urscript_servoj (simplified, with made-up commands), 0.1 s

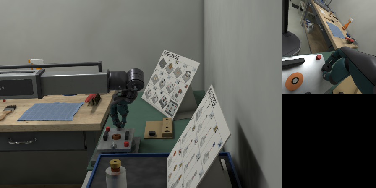R joints 33 90 228 31 -110 -121, 625 -272 993, 0 -1 -100, -6 100 -1, 26, tips 15 27 122, 24 68 123, 6 69 123, -8 31 78, -18 32 70. Torso joints 700. Base. Camera -135 -1651 1573, 51 81 -28, 84 -54 -4
servoj([0.5673, 1.5626, 0.228, 0.5400, -1.9191, -2.1039])
rq_move(183)
set_thumb([0.015, 0.027, 0.122])
set_index([0.024, 0.068, 0.123])
set_middle([0.006, 0.069, 0.123])
set_ring([-0.008, 0.031, 0.078])
set_little([-0.018, 0.032, 0.070])
set_torso([0.700])
set_base([0.000, 0.000, 0.0000])

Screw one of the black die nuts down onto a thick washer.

servoj([0.6065, 1.5620, 0.183, 0.6287, -1.6775, -1.7354])
rq_move(229)
set_thumb([0.017, 0.042, 0.117])
set_index([0.023, 0.063, 0.122])
set_middle([0.006, 0.060, 0.120])
set_ring([-0.009, 0.030, 0.075])
set_little([-0.017, 0.032, 0.068])
set_base([0.000, 0.000, 0.0002])
